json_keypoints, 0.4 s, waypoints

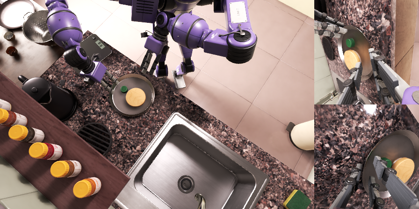R 382 -423 945, 20 35 -91, 46 79 41, 23. L 338 -232 985, 48 -46 -74, -59 45 -67, 23. Camera 804 -252 1888, -29 5 -96, 16 99 0
{"right": {"points": [357.9, -465.5, 1054.4, 372.5, -440.4, 936.0, 392.2, -406.3, 953.5]}, "left": {"points": [279.6, -176.6, 1073.8, 324.9, -222.1, 970.2, 350.6, -241.7, 999.0]}}

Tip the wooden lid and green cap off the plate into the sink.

{"right": {"points": [359.1, -462.4, 1047.9, 379.2, -428.3, 934.1, 388.4, -412.3, 942.3]}, "left": {"points": [279.6, -176.5, 1073.9, 324.8, -222.0, 970.2, 350.5, -241.6, 999.0]}}
